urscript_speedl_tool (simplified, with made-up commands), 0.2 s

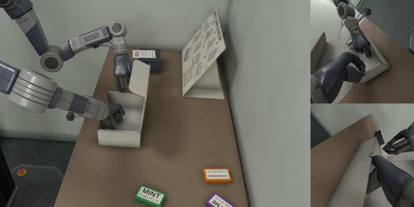R -116 878 953, 43 90 1, 7 -4 100, 50, tips 13 16 124, 20 79 124, 6 83 125, -10 41 65, -21 39 58. L -100 791 1098, 21 98 -3, 1 2 100, 0, tips 18 -50 119, 22 -64 125, 5 -63 123, -10 -42 55, -22 -41 51. Base. Camera 895, 3 62 78, 100 -4 0

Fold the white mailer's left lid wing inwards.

right: speedl(in_tool([0.000, -0.002, 0.000, 0.00, 0.00, 0.00]), a=5)
right: rq_move(106)
right: set_thumb([0.000, 0.000, 0.000])
right: set_index([0.000, 0.000, 0.000])
right: set_middle([0.000, 0.000, 0.000])
right: set_ring([0.000, 0.000, 0.000])
right: set_little([0.000, 0.000, 0.000])
left: speedl(in_tool([-0.020, 0.041, -0.027, 0.18, 0.29, -0.55]), a=5)
left: rq_move(220)
left: set_thumb([-0.011, 0.098, 0.027])
left: set_index([0.005, -0.005, 0.000])
left: set_middle([0.005, -0.011, 0.005])
left: set_ring([0.001, 0.011, 0.033])
left: set_little([-0.004, 0.001, 0.011])
set_base([0.000, 0.000, 0.00])
